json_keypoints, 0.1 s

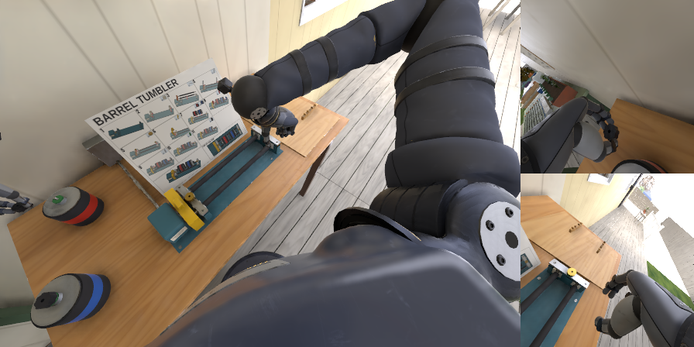R 427 -225 1016, 0 0 -100, 38 -92 0, 42, tips 15 18 124, 23 75 125, 6 75 125, -10 40 66, -22 39 60. L 560 507 949, 0 0 -100, -15 -99 0, 22, tips 15 -27 124, 24 -65 125, 6 -63 125, -10 -42 56, -22 -42 51. Base. Camera 112 -29 1408, 47 -22 -85, -43 -90 0
{"right": {"points": [427.2, -225.6, 1135.7, 414.8, -196.8, 1015.8, 438.5, -254.1, 1015.7], "thumb": [14.9, 18.4, 124.3], "index": [23.3, 75.2, 125.0], "middle": [6.2, 75.4, 125.3], "ring": [-9.8, 40.1, 65.7], "little": [-21.5, 38.6, 59.6]}, "left": {"points": [559.5, 506.7, 1069.2, 556.4, 486.2, 949.1, 562.9, 528.1, 949.2], "thumb": [15.3, -26.6, 124.0], "index": [24.0, -64.6, 125.4], "middle": [6.1, -63.4, 124.7], "ring": [-10.4, -42.1, 56.2], "little": [-22.0, -41.9, 50.6]}, "base": [0.0, 0.0, 0.000]}

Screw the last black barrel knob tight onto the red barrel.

{"right": {"points": [427.2, -225.8, 1135.9, 414.8, -197.1, 1016.0, 438.4, -254.2, 1015.8], "thumb": [14.9, 18.6, 124.3], "index": [23.4, 76.0, 125.6], "middle": [6.2, 75.0, 125.2], "ring": [-9.8, 40.1, 65.1], "little": [-21.1, 38.7, 59.0]}, "left": {"points": [553.0, 464.6, 1092.0, 552.8, 451.2, 971.9, 553.4, 478.9, 972.0], "thumb": [16.3, -42.1, 119.1], "index": [22.7, -57.0, 122.9], "middle": [5.9, -55.9, 121.8], "ring": [-10.6, -42.3, 56.1], "little": [-21.6, -41.9, 50.5]}}
